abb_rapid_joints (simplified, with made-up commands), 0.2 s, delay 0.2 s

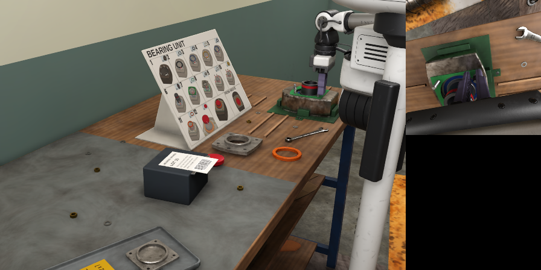R joints 93 111 -93 98 -70 85 159, 621 -349 940, 0 -1 -100, -42 91 -1, 11. Torso joints 578. Base. Camera -245 845 1360, 72 -58 -38, -63 -78 0
MoveAbsJ [92.6,110.8,-92.8,97.9,-70.0,84.5,159.2], v10, fine, tool0;
g_MoveTo 11.0;
Set_torso [578.5];
Set_base [0.0,0.0,0.0];

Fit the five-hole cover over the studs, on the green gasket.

MoveAbsJ [92.5,110.2,-93.5,98.3,-70.7,83.8,159.5], v30, fine, tool0;
Set_base [-0.1,-0.2,0.0];
